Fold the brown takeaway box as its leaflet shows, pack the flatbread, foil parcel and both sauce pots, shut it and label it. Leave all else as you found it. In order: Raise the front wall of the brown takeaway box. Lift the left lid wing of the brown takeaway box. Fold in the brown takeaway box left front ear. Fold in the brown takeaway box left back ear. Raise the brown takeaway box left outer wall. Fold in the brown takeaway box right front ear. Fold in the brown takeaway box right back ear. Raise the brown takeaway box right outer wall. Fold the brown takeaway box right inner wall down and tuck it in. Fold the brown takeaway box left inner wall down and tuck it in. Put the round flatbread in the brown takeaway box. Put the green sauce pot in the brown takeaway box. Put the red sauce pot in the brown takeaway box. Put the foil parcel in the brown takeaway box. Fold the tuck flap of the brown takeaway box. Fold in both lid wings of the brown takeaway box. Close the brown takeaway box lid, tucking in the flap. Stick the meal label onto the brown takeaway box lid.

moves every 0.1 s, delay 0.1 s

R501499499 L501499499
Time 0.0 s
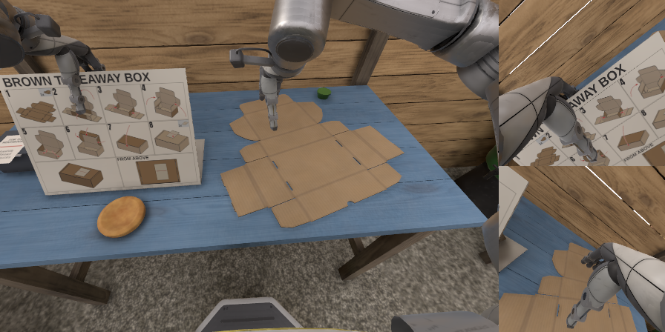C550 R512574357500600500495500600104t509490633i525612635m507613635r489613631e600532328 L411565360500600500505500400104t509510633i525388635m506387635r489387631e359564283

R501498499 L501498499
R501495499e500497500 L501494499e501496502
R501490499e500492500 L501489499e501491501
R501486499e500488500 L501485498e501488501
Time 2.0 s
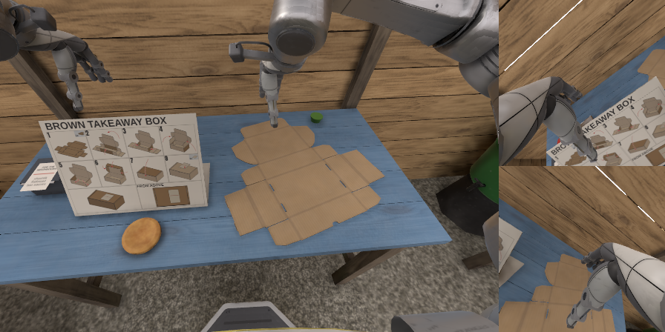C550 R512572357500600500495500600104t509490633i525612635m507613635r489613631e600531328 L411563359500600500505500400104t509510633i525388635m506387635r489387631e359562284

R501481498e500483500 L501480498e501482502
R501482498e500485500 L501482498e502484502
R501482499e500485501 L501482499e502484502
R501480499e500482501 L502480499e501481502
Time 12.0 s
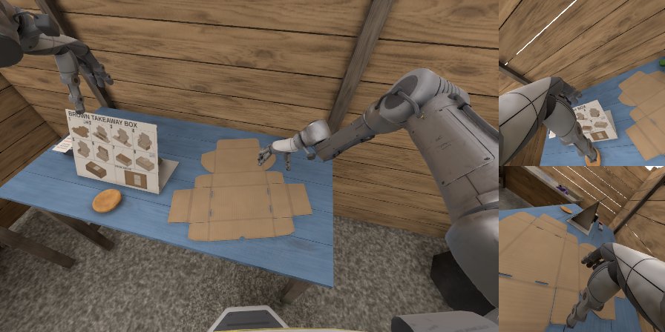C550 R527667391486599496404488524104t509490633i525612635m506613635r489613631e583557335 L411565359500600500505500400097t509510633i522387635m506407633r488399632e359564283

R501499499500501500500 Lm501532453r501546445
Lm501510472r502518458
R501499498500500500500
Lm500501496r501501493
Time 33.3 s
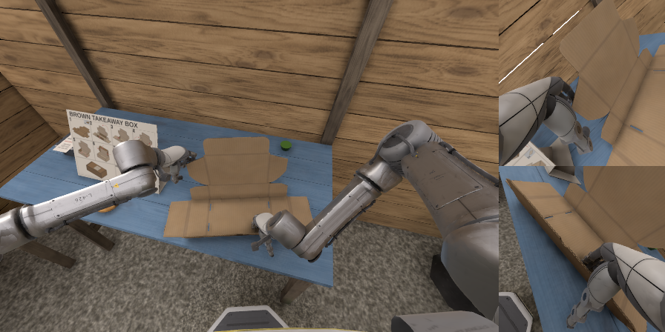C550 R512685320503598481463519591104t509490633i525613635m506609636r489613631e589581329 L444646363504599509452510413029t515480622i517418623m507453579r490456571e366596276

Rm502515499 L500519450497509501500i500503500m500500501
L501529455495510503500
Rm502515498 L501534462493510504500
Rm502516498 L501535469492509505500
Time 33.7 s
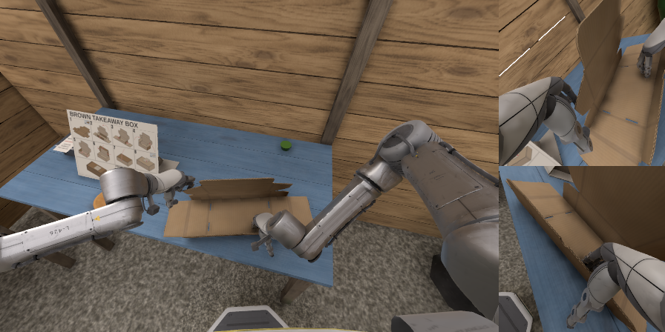C550 R512685320503598481463519591104t509490633i525613635m506610636r489613631e590581329 L444654342503600506441506419028t515481622i517421623m507453580r490456571e360596264

L500532477492507506500i500499500
Rm502517498 L500523486494505504500
Rm502517498 L500511494
L501497502500500500500i500499500
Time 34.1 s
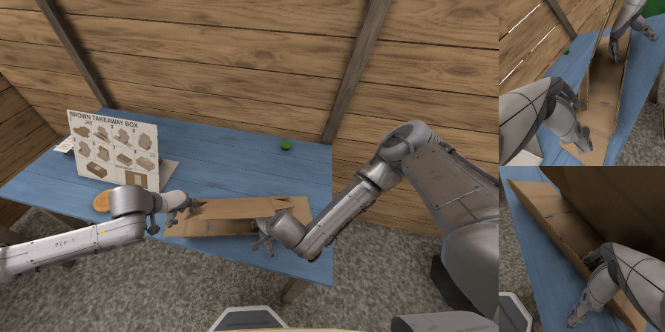C550 R512685320503598481463519591104t509490633i525613635m506611636r489613631e589581329 L443667331496600496433494426028t515481622i517420623m507453580r490456571e360597263

Rm502518497 L501485510502497499500i500499501
L501473521503494497500
Rm503519497 L501466529504492496500
L501466537505491497500
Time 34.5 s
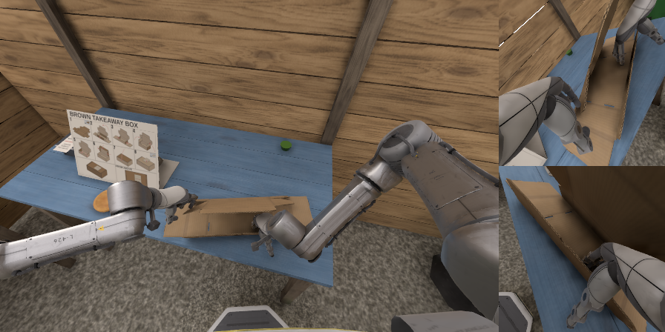C550 R512685320503598481464519591104t509490633i525613635m506611635r489613631e589581329 L444661336498600498436497423029t515481622i516419624m507453580r490456571e360596264

L501470542504490498500
Rm503519497 L501477546503489498500
Rm502520497 L499483548502490499500i500500499
L492490547501491500500e512496527
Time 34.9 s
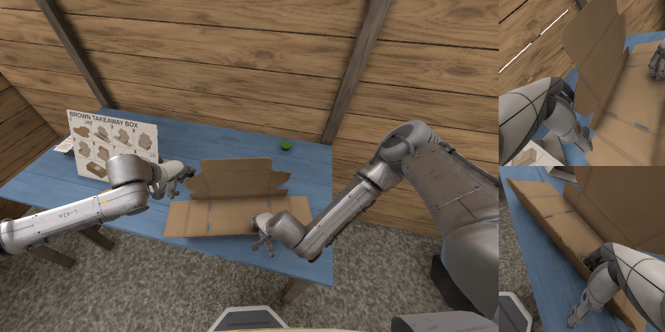C550 R512685320503598481464519591104t509490633i525613635m507611635r489613631e589581329 L444648354502600504448504414029t515481622i517419624m507453580r490456571e363595272

L483494542500491500500
Rm502521496 L472497532500491500500
L466498522500492501500
L471499514500494501500
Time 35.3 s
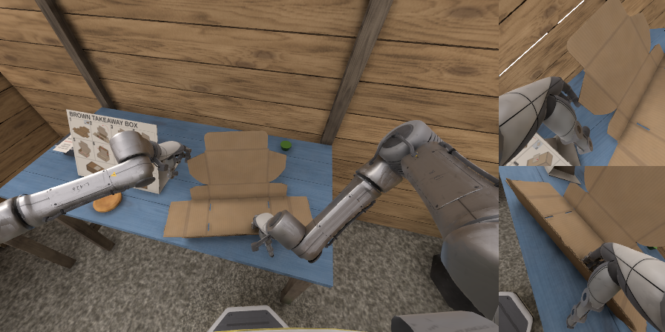C550 R512685319503598481464519591104t509490633i525613635m507611635r489613631e589581329 L437645371502600503460504408029t515480622i517418623m507453580r490456571e366592280

Rm502521496 L481499508500496501500
L491500504
hold
hold
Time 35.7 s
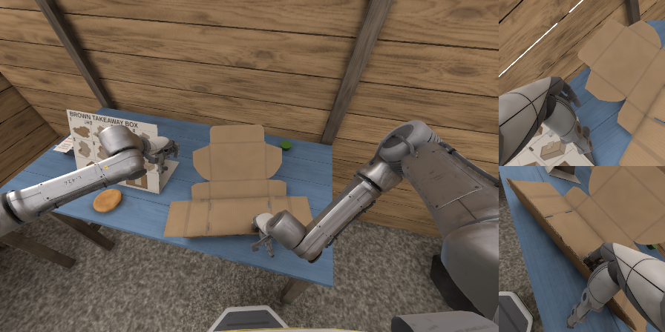C550 R512685319503598481464519591104t509490633i525613635m506612635r489613631e589581329 L428645376501600503466503406029t515480622i517418623m507453580r490456571e365590280

hold
Rm503521496
hold
L501500500
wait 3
Lt500501502i500498503m500500502
Lt498507508i501490509m499498516r500502508
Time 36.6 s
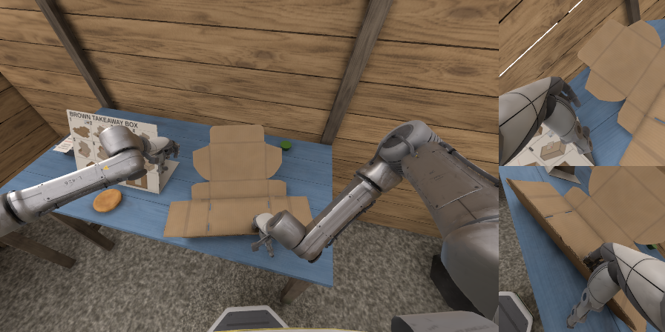C550 R512685319503598481464519591104t509490633i525613635m507612635r489613631e589581329 L428645376501600503466503406029t515480622i517418623m507453580r490456571e365590280

Rm502522496 Lt496518512i504479512m498483539r498495534
Lt495524509i505478509m499449550r497470555
Lt496520503i506485503m501445536r501440549
Li505492500m500459514r502438525
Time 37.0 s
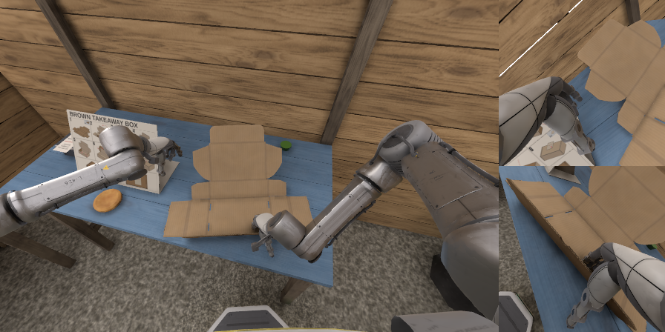C550 R512685319503598481464519591104t509490633i525613635m507612635r489613631e589581329 L428645376501600503466503406077t510501634i521394636m505422630r490442619e365590280

Lt499506499i503496499m501478501r500464505
Lm501488500r500483498
Lr499492499
R501507500 Lt500498501m501501500r499499499
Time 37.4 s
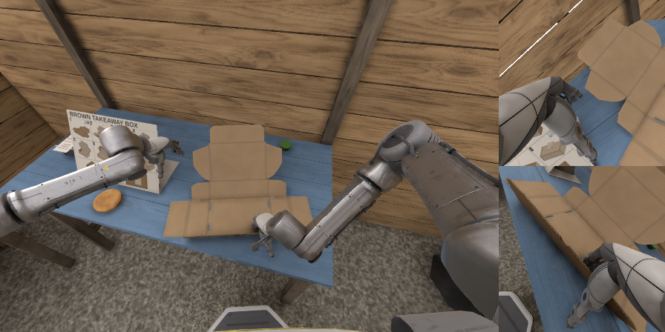C550 R512685319503598481464519591104t509490633i525613635m506612635r489613631e589581329 L428645376501600503466504406104t509510633i524388635m506389635r489391632e365590280

R501492500 L500508486499496497500t501494501i500504501m500507500r500506500
R500470501e502470509 L498520467498490493500t501491501i500508501m500510500r500510500
R496458506498497500500m500495501e501461511 L497526454498487492500t502490500i500510500m500511500r500510500
R493460510502494502500m498484504e501463509 L497526449498486491500t501493500i501510499m500511500r500510500
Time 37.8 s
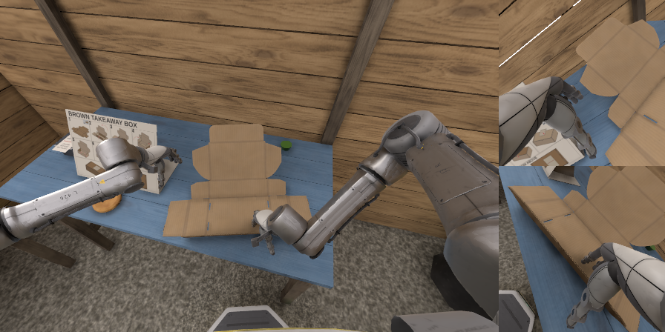C550 R512677319503598478463521590104t509490633i525613635m508633631r489613631e590576328 L427651365507600502476503403092t510504634i524395636m507396635r489396631e363594272

R488473519505491503500m498482503 L499526449497486491500i501509500m500511500r500511500
R484487529507488504500 L500528451497486492500t500498499i500509500m500511500r500511500
R481495536508486506500 L502531455498488493500t501494500i500510500m500505500r500505500
R481498537509485506500e497499501 L505532458498491494500t501491500i500509500m500505500r500505500
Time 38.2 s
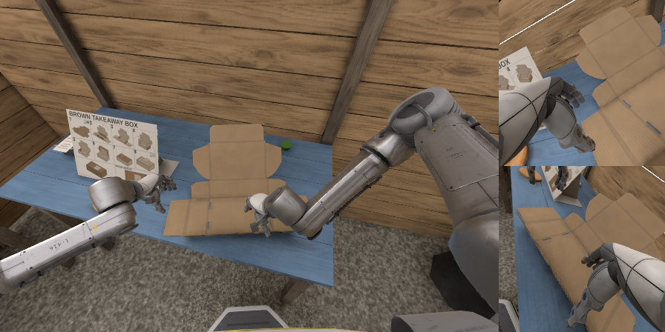C550 R506667330501599487449512585104t509489633i525613635m506614635r489613631e590565333 L427662345519598501497502400073t511497634i525407636m507410635r489410631e362604252

R484506532508487506500e496506500 L511534460498494496500t502490500i500504500m500504500
R487516525506490505500e498519497 L515536463t501495500m500501500r500503500
R492528515504493503500e498530494 L519532470t500489499i499509499m500505499
R497537507503497502500e498538491 L521525478500500500500t500500499i500502500m500501500
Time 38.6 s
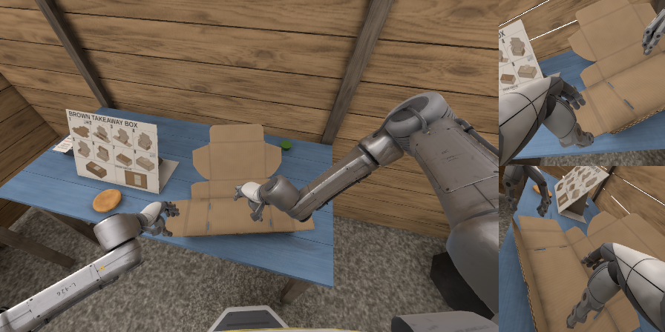C550 R498671344496600497434500575104t509490633i525613635m506613635r489613631e588567332 L432677329524597501504500400058t512487634i525413636m507413635r489413631e368615233

R500537502e498536490 L523515487t500498500
R501532499 L524507496500500499500
R501524499 L521502506i500498500
R501517498 L518500515500500499500
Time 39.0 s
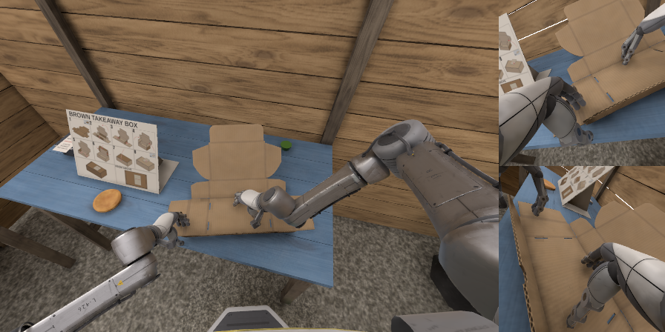C550 R497686345495600498433498574104t509490633i525613635m506613635r489613631e587581329 L442683325525597501504500400053t513484634i525415636m507415635r489413631e375623229

R501510499 L516499525
R501508499 L515499535500500498500e510506537
R501508499m500500501 L521499537500500497500
Rt500502501m500500502 L528499532500500496500
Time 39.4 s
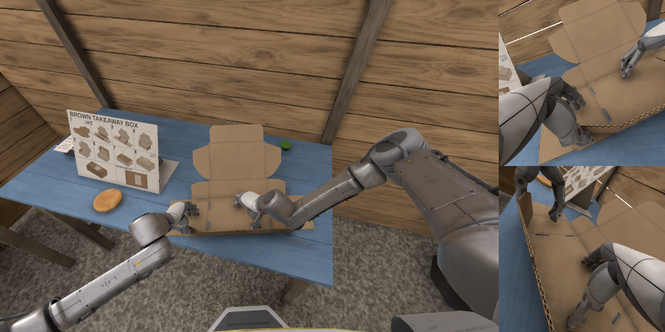C550 R497688346494600500433497574104t508488632i525613635m506612634r489613631e587585328 L449683338528596501504500400055t513486634i525414636m507415635r489413631e381627241

L537500519501500495500
Rt501504501 L543499506501500495500t500498500
Rt501505502m501502502 L541499494501500496500t500497500
L534499486501500496500e519513494
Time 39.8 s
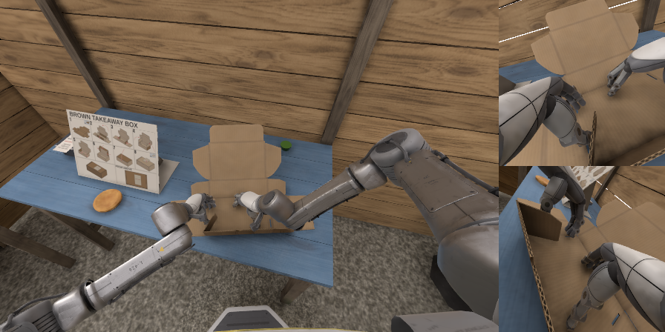C550 R497688346494600500433496574104t509488632i525613635m506612635r489613631e587586328 L465683344534594501504500400054t513484634i525414636m507415635r489413631e391633250

R502509498m501502502 L522500485
R502509498t501505501 L511500490
Rm501502501 L497500500
L484500510499500501500
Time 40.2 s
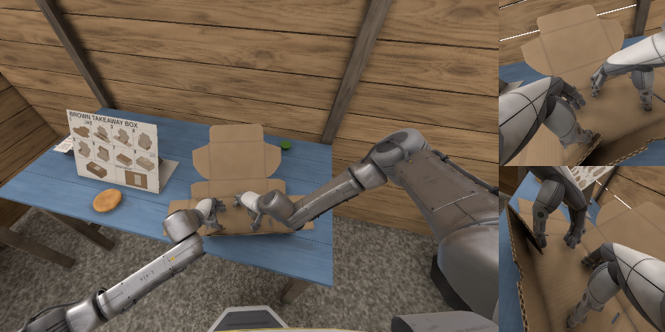C550 R497688346494600500433496574104t509489632i525613635m507613636r489613631e587585328 L473683339537593502504501400052t513482634i525414636m507415635r489413631e396637247

Rt501505502 L470500516499500503500t500501499
L459500517500500505500t500502499
Rt501506502m500502501 L452499515500500506500t500502500e472480508
L449498513500500506500e470477506
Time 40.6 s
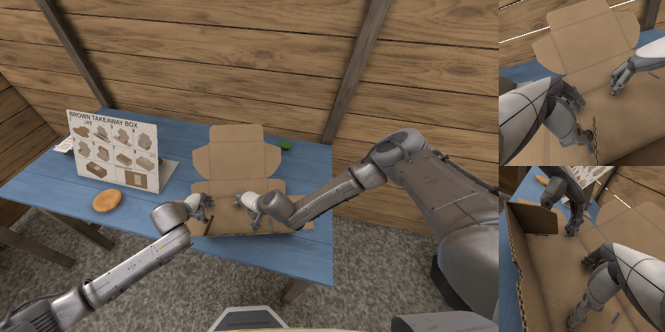C550 R497688346494600500433496574104t509489633i525613635m507612635r489613631e587585328 L459683346532595501504500400053t513484633i525414636m507415635r489413631e390633250

L450498515500500505500e473477507
Rt501506502 L452497519500499504500e476478510
Rm500502500 L460497527500499503500e484481517
L469500534
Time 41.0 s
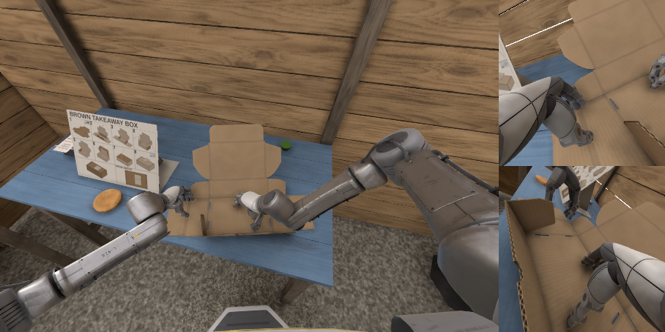C550 R497688346494600500433496574104t509489633i525613635m506613636r489613631e587585328 L437683353525597501505500400054t513484634i525414636m507415635r489413631e378623254

Rt501506502 L486501536
Rt501507502 L504503532500500500500
L518501521
L525498508501500499500
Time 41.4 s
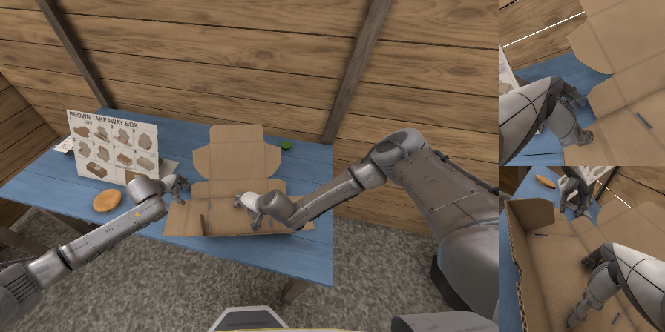C550 R497688346494600500433496574104t509489633i525613635m506613635r489613631e587585328 L434684367525597501504500400054t513484634i525414636m507415635r489413631e379619264

Rm500502501 L525492494
L519486483500500499500
Rt501507502m500502502 L517482477500500499500
L518483474500500498500
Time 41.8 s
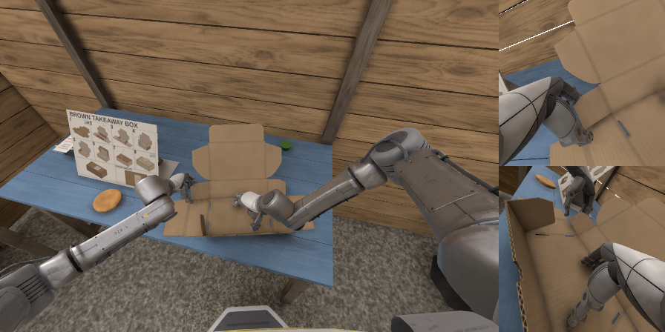C550 R497688345495600500433497574104t509489633i525613635m506613635r489613631e587585328 L443679364526596501504500400054t513484634i524413635m507415635r489413631e382622265

L523488476500500497500i501501500
L528495480500501496500i501502500e506508492
Rt501508502 L532503485500501496500e512511496
L533511491500501496500
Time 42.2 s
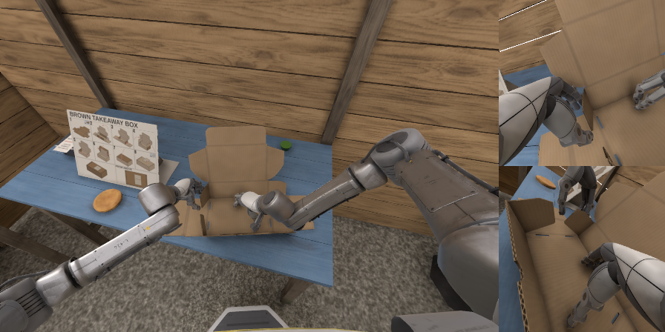C550 R497688346494600500433496574104t509490633i525613635m506613636r489613631e587585328 L452675355530595502505501400054t513484634i525414635m507415635r489413631e383625259

L531515498500500496500
L527516503500500497500
L519514505500500498500
L511509505500500498500
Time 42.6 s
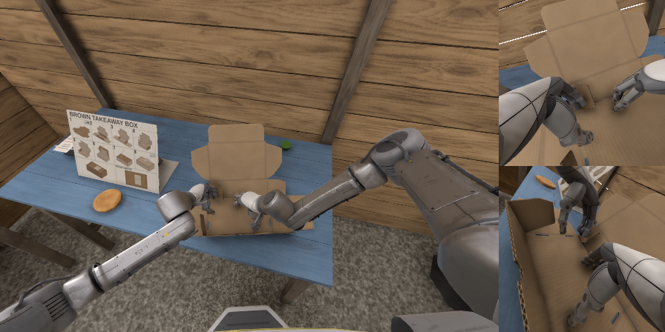C550 R497688346494600500433496574104t509490633i525613635m506613636r489613631e587585328 L466681354535594502504500400053t513484634i525416635m507415635r489413631e392632259

Rm501501500 L503500498i500499500
L497490490500500500500
R501507499 L494477483500500501500
R501504499 L494466479i500499500
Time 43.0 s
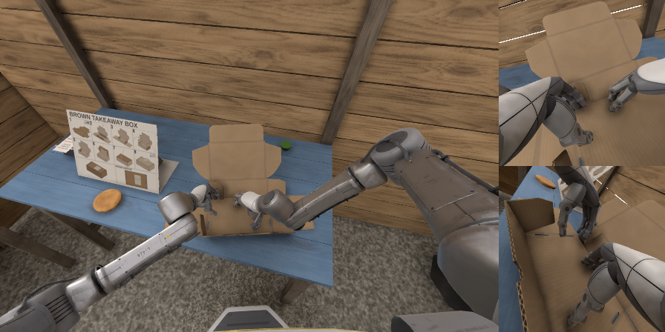C550 R497688346494600500433497574104t509490633i525613635m507613635r489613631e587585328 L467679352536593502505501400054t513484634i525415635m507415635r489413631e393633258

R501497499t501508502 L493462482i500499500e480488498
R500488499t501508502m500500501 L493463487499501501500
R500483499e500483506 L494471492
R500483499t499496499m499499500 L496482495500500501500
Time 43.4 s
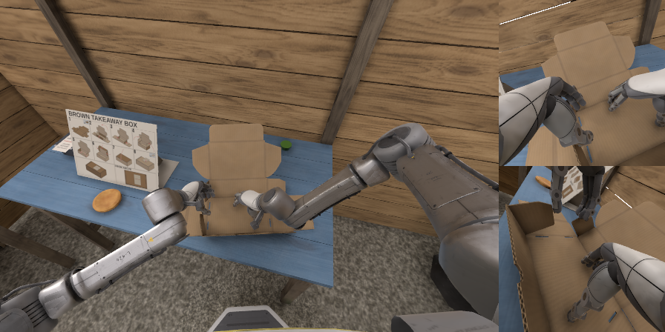C550 R497685345495600499433497574100t510497635i525613635m507614636r489613631e587583328 L464664344535594502504500400054t513484634i525414635m507415635r489413631e386628254

R500489498t499493498 L498491497500500501500
Rt499493498
hold
hold
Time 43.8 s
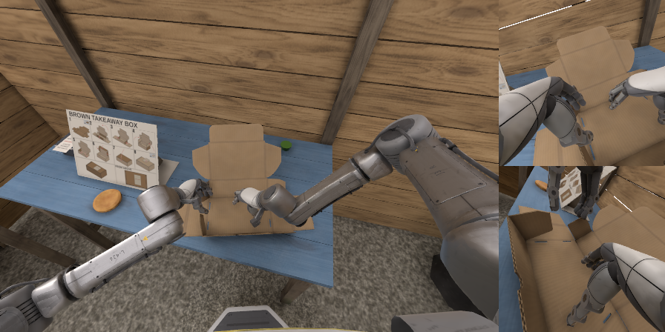C550 R497681345495600499433497574104t509491633i525613635m506613636r489613631e587578330 L463661344534594502504500400054t513484634i525414635m507415635r489413631e384627255

R501500499
hold
hold
L500499498
hold
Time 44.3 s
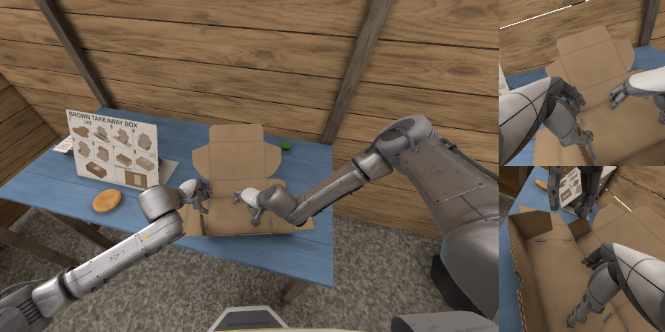C550 R498681345495600498433498574104t509490633i525613635m506613636r489613631e587578329 L463661344534594502504500400054t513484634i525414635m507415635r489413631e384627255

hold
R501484497501503500500t500502501m500499500r500499500 L491498494507502501500
R501470493502507500500t501507501i500496501m500495500r500496500 L481495490514505502500
R502469487503512500500t502510501i500492501m500492500r500493500e502488503 L477494486517506502500
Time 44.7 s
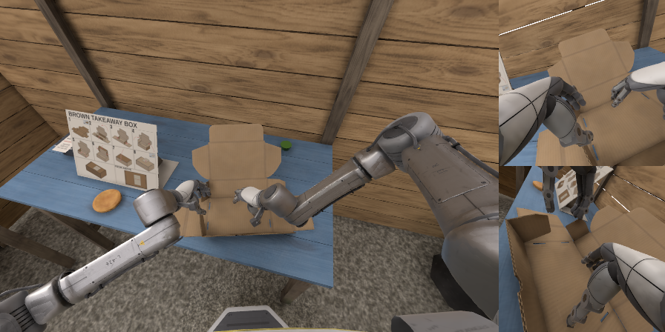C550 R498677344494600499436497576104t509491633i525612635m506613636r489613631e588577329 L460660342533594507502507400054t513484634i525414635m507415635r489413631e382626252

R503475482503515500500t502512500i500490500m500490499r500490500e500496501 L478495485517506502500
R505480481504516500500t502510500i500490500m500490500r500489500e498503500 L479497486517506503500
R505483479504517500500t502509500i500491500m500489500r500489500e495510499 L482500486517506503500
R504489476504517500500t502509500i500490500m500489500r500489500e491519497 L487503483516506502500
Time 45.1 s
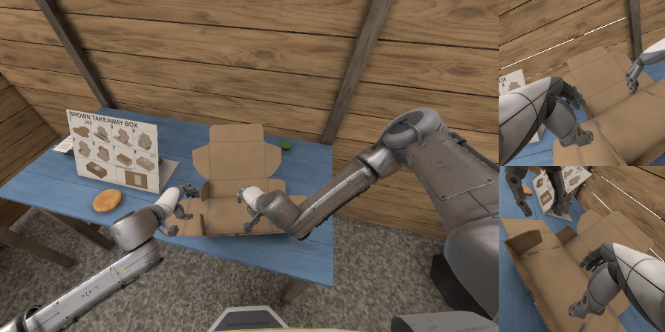C550 R499666338494600506454492588079t511505634i525600636m506600635r489600631e589574331 L450658338531591528492532406054t513484634i525414635m507415635r489414631e376624235

R502494474504517500500t502510500i500490500m500489500r500490500e486525496 L492506479516506502500
R500499473504517500500t502511500i500490500m500489500r500489500 L495509476517506503500
R499503473504516499500t502510500i500490500m500489500r500489500 L498511474517506503500
R499510478504512499500t500503500i500490500m500495500r500495500 L499513474517506502500
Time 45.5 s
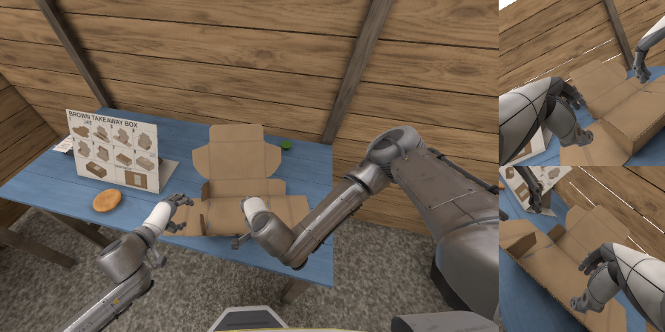C550 R500664327496599513478487597053t513517634i525587636m506586635r489587631e585584328 L447660330531583546482553417054t513484634i525414635m507415635r489414631e382626214

R499517484503509500500t500502500i500495500m500495500r500495500e485527490 L499515475516506502500
R500522491t500502500i500497500 L499518479513505502500
R500524496t500508499i500495499m500497499 L500521485509503501500
R501520498500501500500t500499500i500499500m500499500 L500519491505502501500
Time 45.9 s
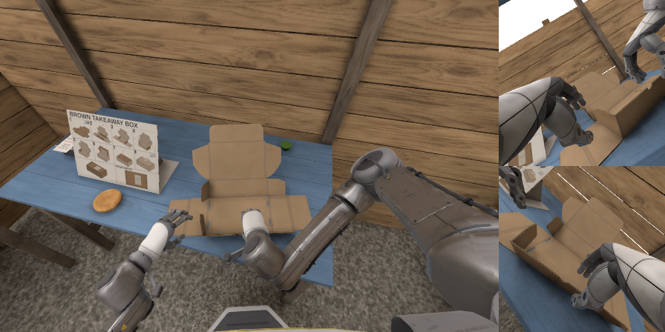C550 R500672322498599516489484598042t514521634i525580636m506580635r489580631e579597325 L446667322533572560474569432054t513484634i525414635m507415635r489414631e402632194

R501513499t500502500i500499500m500499500 L500513496
R500506499500500500500t500498500i500502500 L500507498501500500500
hold
hold
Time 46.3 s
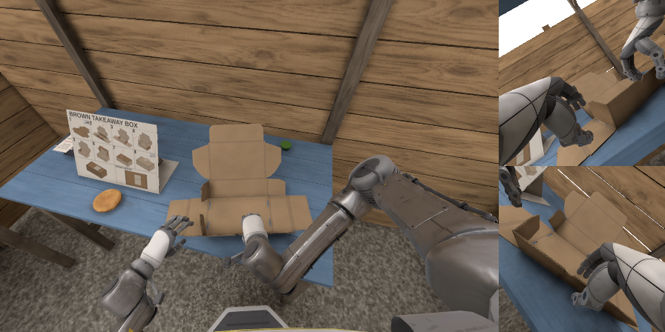C550 R500677322498599516489484598039t514523634i525578635m506579635r489580631e578601322 L446672320533570563473571435054t513484634i525414635m507415635r489414631e409634191

hold
Rt500501500i500498500m500499500r500498500 L501499499
Rt501504500i500495500m500495500r500495500
Rr500495500
Rt501504500i500495500m500495500r500495500
Ri500495500m500495500r500495500
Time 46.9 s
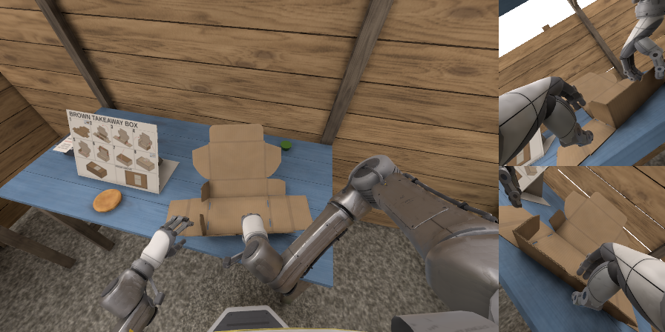C550 R500677322498599516489484598035t514525634i525576635m506576635r489577631e578601322 L446672320533570563473571435054t513484634i525414635m507415635r489414631e410634191

Rt500503500i500495500m500495500r500495500
Ri500495500m500495500r500495500
Rt500503500i500495500m500495500r500495500
Rt500503500i500495500m500495500r500495500
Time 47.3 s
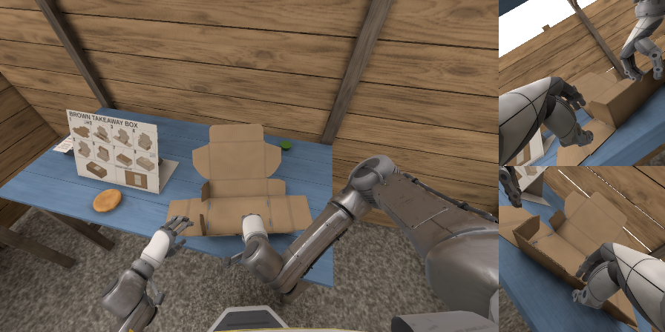C550 R500677322498599516489484598024t515528634i525569635m506569635r489570631e578601322 L446672320533570563473571435054t513484634i525414635m507415635r489414631e410634191

Rt500503500i500495500m500495500r500495500
Rt501504501i500495500m500495500r500495500
Ri500495500m500495500r500495500
Rt501504500i500495500m500495500r500495500
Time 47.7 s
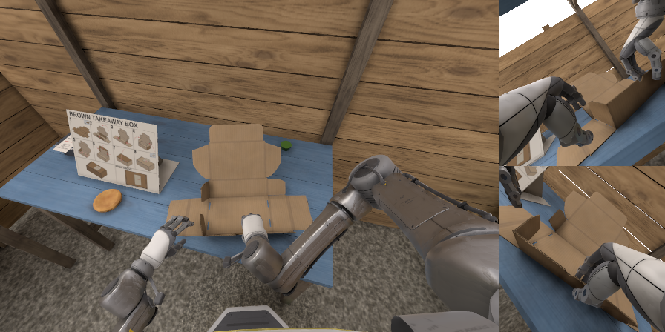C550 R500677322498599516489484598015t515532634i525563636m506563635r489563631e578601322 L446672320533570563473571435054t513484634i525414635m507415635r489414631e410634191

Rt501506500i500494500m500495500r500495500
Rt501506500i500495500m500495500r500495500
Rt501505500i500497500
Rt500502500m501500500
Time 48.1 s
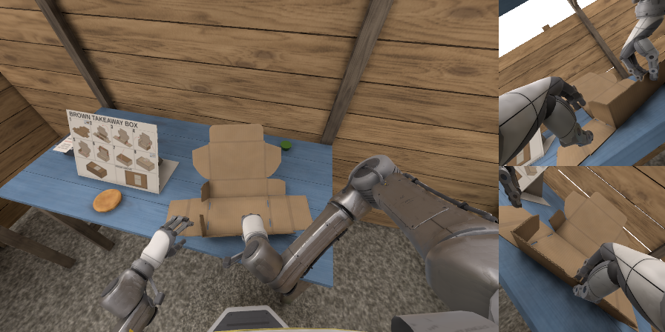C550 R500677322498599516489484598003t516538635i525557636m506557636r489557632e578601322 L446672320533570563473571435054t513484634i525414635m507415635r489414631e410634191

Rt502517494i498490496m500496498r500495500
Rt504532485i496481491m499491495
Rt506542476i494475486m499487492
Rt505540477i495475486r500492496
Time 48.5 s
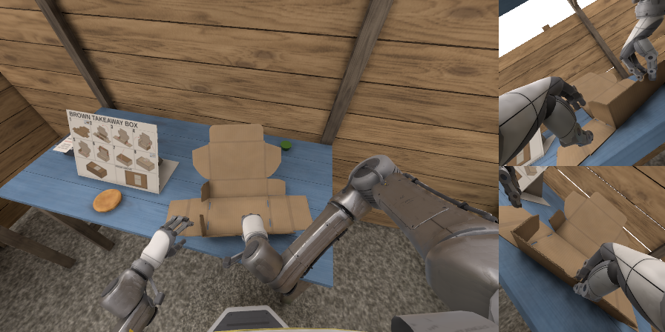C550 R500677322498599516489484598000t517541634i524556636m506555635r489553632e578601322 L446672320533570563473571435054t513484634i525414635m507415635r489414631e410634191

Rt505540477i496474486m499487493r500491496
Rt505540478i495475487r500492496
R501499500499500500500t505540477e499496503 L501500499
R501492503494500499500t505541477e503486508 L501504500
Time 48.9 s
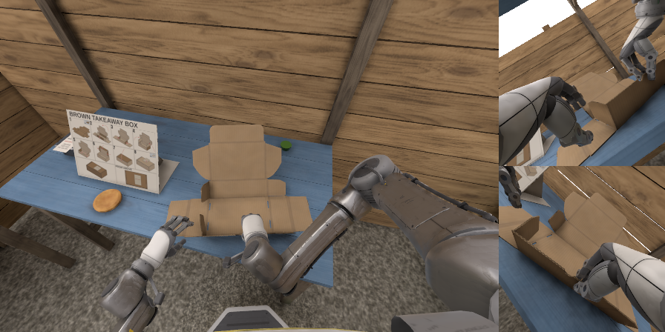C550 R500677322498599516489483598000t517541634i525555635m507554635r488552632e578601322 L446672320533570563473571435054t513484634i525414635m507415635r489414631e410634191

R501484506489500499500t505541477e508478511 L501509500
R501479509487500499500t505540478m500489494e510473512 L501511500
R501479509488500499500t505540478e509473511 L501511500
R500481509489500499500t505540478 L501509500
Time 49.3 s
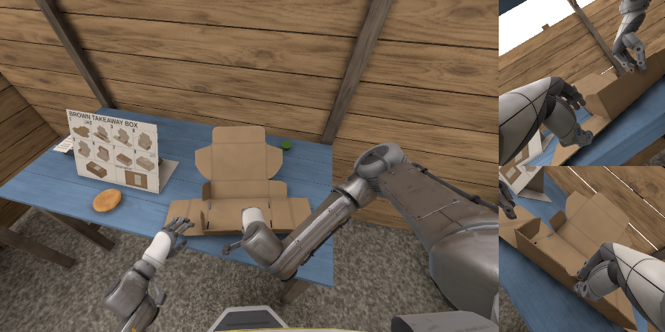C550 R500671324500600503489497599000t517541634i524555636m507554635r488552632e581593326 L446676320533570563473571435054t513484634i525414635m507415635r489414631e412635192

R500485508490500499500t505540477m496488493 L501509499
R500489506493500499500t505540477 L501506499
R500492504496500499500t505540478 L500503499
Rt505540478 L500501499
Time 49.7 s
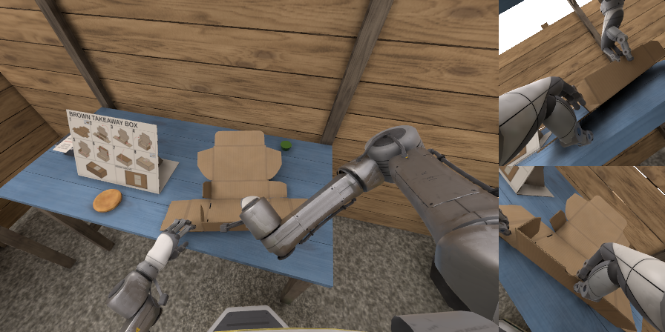C550 R500665327501599489489511599000t517541634i524555636m509554635r488552632e583584329 L446680320533570563473571435054t513484634i525414635m507415635r489414631e414636193

R500498500499500500500t505540478
Rt505540478
Rt505540478
Rt504540478
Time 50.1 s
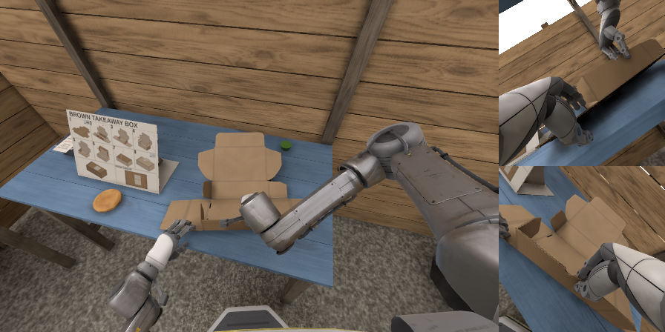C550 R500664327501599487489513599000t517541634i524555636m509554635r488552632e583583330 L446680320533570563473571435054t513484634i525414635m507415635r489414631e414637193

Rt504540478m496487492r501492496
Rt504540478
R501500499t504540478
Rt504540478i494476487
Rt504540478
R500500499t504540478
Rt504540478
R500500499501500500500t504540478 L501499507
R501502498502500500500t504540478i493477488 L500499522500501500500
R501506495505500500500t504540478 L500499529500502500500
